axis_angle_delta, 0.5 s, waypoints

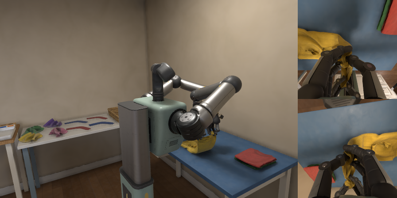R 423 39 995, 5 -4 -100, 9 100 -3, 1, tips 0 -3 141, 23 -2 141, 0 15 148, -23 5 145. L 545 29 995, -6 -4 -100, -8 -100 4, 1, tips 0 3 142, 23 3 142, 0 -16 148, -23 -4 145. Base. Camera -531 -887 1559, 50 84 -21, 85 -52 -5

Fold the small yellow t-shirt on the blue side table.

right position: 0.0 -0.3 0.1; rotation: 0.99 -0.03 -0.11 0.2; gripper: 0.0; thumb: 0.0 1.5 -0.9; index: 0.0 0.0 0.0; middle: 0.0 -1.8 -0.6; ring: 0.0 -0.7 -0.4
left position: 0.0 -0.3 0.0; rotation: 0.97 -0.04 0.22 0.2; gripper: 0.0; thumb: 0.0 -1.5 -0.9; index: 0.0 0.0 0.0; middle: 0.0 1.9 -0.7; ring: 0.0 0.8 -0.4
base: 0.2 1.3 0.0
